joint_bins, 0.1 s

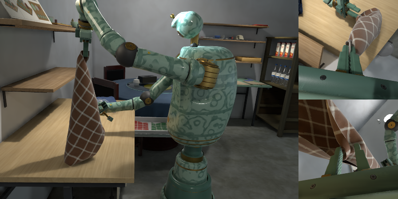R joints 41 0 -10 46 145 -106 -29, 532 -8 1018, -3 96 26, -80 -18 57, 26. L joints 104 11 -51 59 139 -142 -64, 560 70 1316, 13 -32 -94, -16 93 -34, 2. Torso joints 388. Base. Camera 302 1136 1397, -4 -96 -26, -100 3 5

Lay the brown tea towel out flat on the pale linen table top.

127 128 128 130 127 129 128 44 128 128 128 128 128 128 128 0 128 128 128 128
